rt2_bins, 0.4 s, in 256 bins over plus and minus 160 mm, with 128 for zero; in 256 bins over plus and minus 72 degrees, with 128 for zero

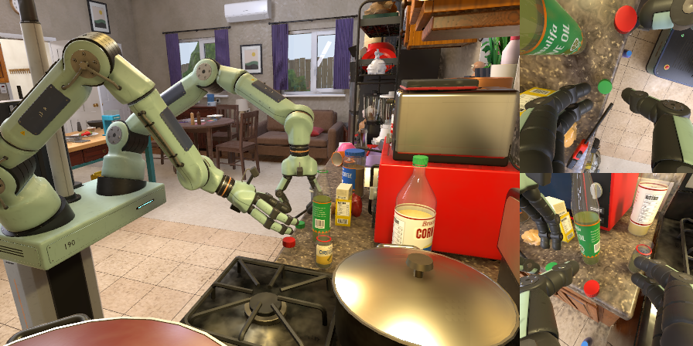R 722 86 108, 78 36 -51, 42 -91 0, 87, tips 0 -56 177, 15 54 178, -15 54 178. L 718 246 74, 0 0 -100, -94 -34 0, 48, tips 0 36 177, 15 -34 178, -15 -34 178. Camera 985 -756 497, -36 89 -28, 93 36 -3

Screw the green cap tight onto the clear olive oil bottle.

0 130 127 137 128 127 128 107 128 128 128 128 128 128 128 128 128 128 128 128 128 128 128 174 128 128 128 128 128 128 128 128 128
